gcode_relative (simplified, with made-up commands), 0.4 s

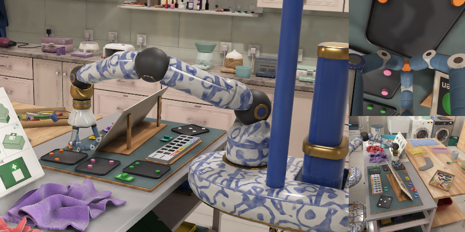R 600 106 42, -1 1 -100, -1 -100 -1, 9, tips 0 -13 131, 11 6 131, -11 6 131. Base. Camera -312 1440 608, 39 -88 -26, -91 -41 4

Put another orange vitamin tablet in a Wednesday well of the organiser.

G91 G1 X-92.4 Y4.8 Z7.6 A0.0 B0.0 C0.0 S0.0
